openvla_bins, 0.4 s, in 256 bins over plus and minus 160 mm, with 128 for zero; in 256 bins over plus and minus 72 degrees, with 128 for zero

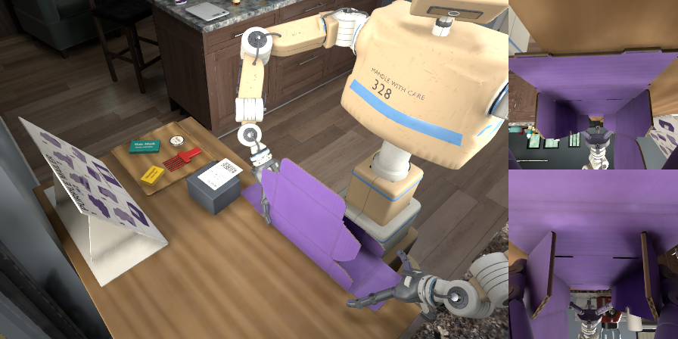R 97 106 1041, 47 87 13, 75 -47 46, 126, tips 0 -76 145, 0 75 146. L 294 264 879, -48 7 87, -76 47 -46, 126, tips 0 102 126, 0 -102 129. Base. Camera 830, 1 -71 -71

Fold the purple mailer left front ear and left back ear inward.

128 128 128 128 128 128 242 128 128 128 128 128 128 128 125 132 129 126 128 255 128 114 139 128 143 137 128 128 128
